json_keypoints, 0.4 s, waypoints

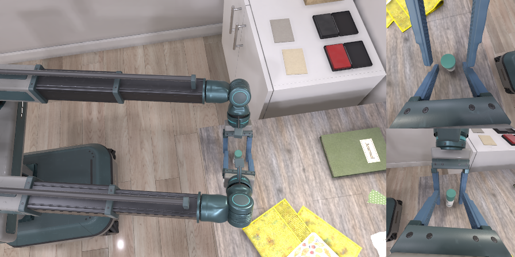R 856 -146 77, 18 77 -61, 97 -23 -1, 60. L 858 -135 25, -7 -55 -83, -99 13 0, 60. Camera 718 -437 1018, 1 40 -92, 99 -13 -4
{"right": {"points": [834.3, -238.2, 150.8, 817.2, -136.6, 77.5, 895.0, -155.3, 77.0]}, "left": {"points": [866.7, -69.2, 125.1, 818.6, -130.0, 25.1, 897.8, -140.6, 25.4]}}

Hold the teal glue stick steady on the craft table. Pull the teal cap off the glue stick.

{"right": {"points": [834.3, -236.4, 150.6, 817.5, -134.6, 77.5, 895.2, -153.4, 77.0]}, "left": {"points": [866.2, -73.3, 123.1, 818.0, -134.0, 23.1, 897.3, -144.6, 23.4]}}
